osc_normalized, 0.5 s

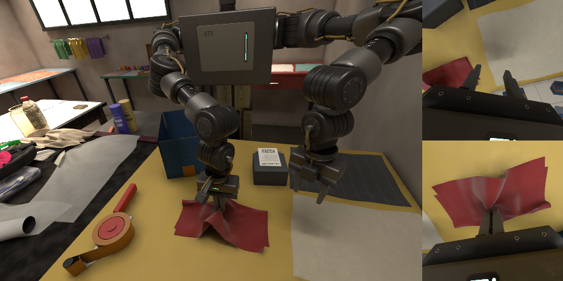R 581 31 867, 0 0 -100, -5 -100 0, 4. L 558 271 941, 0 1 -100, 57 82 1, 50. Base. Camera 961 124 1366, -81 -21 -54, -20 98 -8

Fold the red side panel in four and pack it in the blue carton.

[-0.009, -0.003, 0.198, 0.000, 0.000, 0.000, 0.91, 0.000, 0.000, 0.000, 0.000, 0.000, 0.000, 0.09, 0.000, 0.000, 0.000]
